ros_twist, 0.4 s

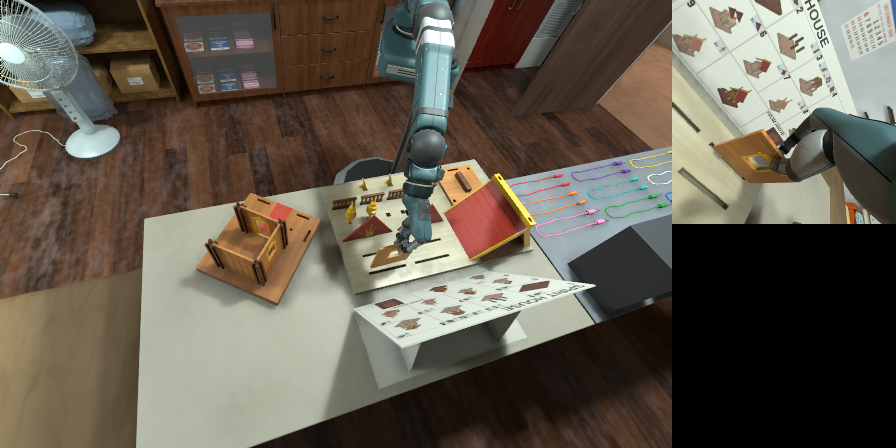R -13 804 957, 28 14 -95, -47 88 0, 0, tips 15 37 124, 17 53 126, 6 44 69. Base. Camera 112 1197 1588, 5 -55 -84, -97 -21 8

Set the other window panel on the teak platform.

twist: {linear: {x: 0.022, y: -0.010, z: 0.204}, angular: {x: -0.01, y: -0.02, z: -0.01}}
gripper: {position: 0.000}
thumb: {thumb_x: 0.000, thumb_y: 0.000, thumb_z: 0.000}
index: {index_x: 0.000, index_y: 0.000, index_z: 0.000}
middle: {middle_x: 0.000, middle_y: 0.000, middle_z: -0.008}
cmd_vel: {linear: {x: 0.000, y: 0.000}, angular: {z: 0.000}}
